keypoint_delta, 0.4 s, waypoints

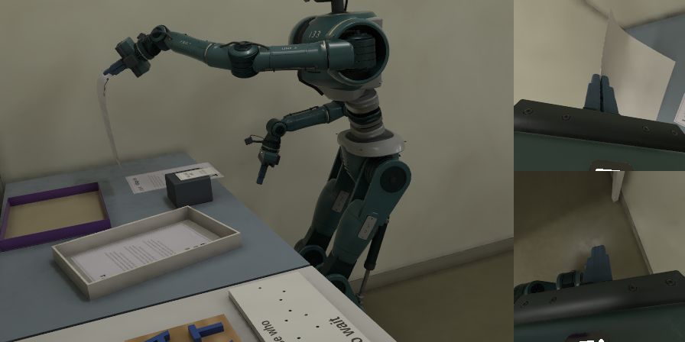R -50 668 2092, -37 93 -6, -14 1 99, 0. L -479 194 1836, -89 44 10, 45 87 20, 2. Base. Camera 1385, -3 29 96, 100 9 0

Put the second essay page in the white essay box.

R499499499501499495500499504 L501501502498495497502503499 B529567552
